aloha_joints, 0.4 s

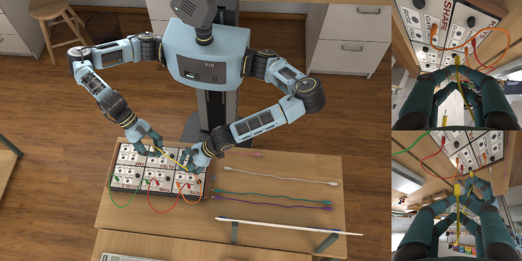R joints 115 47 -92 101 117 -61 -101, 512 -54 282, 28 61 -74, -91 42 -1, 1, tips 19 -7 132, 19 10 132, -19 6 130, -19 -6 130. L joints 127 42 -124 112 -59 34 79, 493 32 164, 26 -59 -76, 90 43 -2, 1, tips 18 10 131, 19 -8 131, -19 -7 131, -19 4 131. Torso joints 646. Base. Camera 965 296 1383, -45 -19 -87, -26 96 -8
[2.213, 0.731, -2.159, 1.948, -1.024, 0.601, 1.381, 0.01, 0.018, 0.010, 0.131, 0.019, -0.008, 0.131, -0.019, -0.007, 0.131, -0.019, 0.004, 0.131, 2.004, 0.821, -1.606, 1.762, 2.042, -1.057, -1.761, 0.01, 0.019, -0.007, 0.132, 0.019, 0.010, 0.132, -0.019, 0.006, 0.130, -0.019, -0.006, 0.130, 0.646, 0.000, 0.000, 0.000]

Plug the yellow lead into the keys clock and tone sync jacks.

[2.197, 0.652, -2.257, 1.957, -1.128, 0.506, 1.493, 0.00, 0.018, 0.005, 0.130, 0.019, -0.001, 0.128, -0.019, -0.001, 0.128, -0.019, -0.003, 0.128, 1.962, 0.928, -1.732, 1.936, 1.843, -0.898, -1.581, 0.00, 0.019, 0.002, 0.127, 0.019, -0.005, 0.125, -0.019, -0.005, 0.125, -0.019, 0.006, 0.125, 0.646, 0.000, 0.000, 0.000]
